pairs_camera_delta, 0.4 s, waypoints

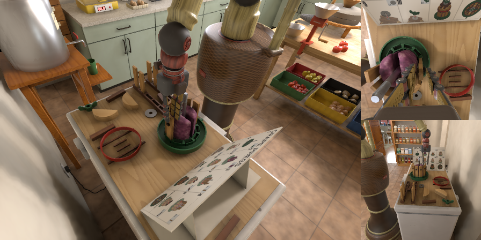R -33 -18 682, -6 68 73, -76 44 -48, 26. Base. Camera 674, 6 -68 -73

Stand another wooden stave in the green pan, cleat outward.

position x=-70 y=-125 z=+68 rotation rx=+0.4 ry=-0.1 rz=-0.6 grip=+8 | base forward=+0 left=+0 turn_left=+0.0
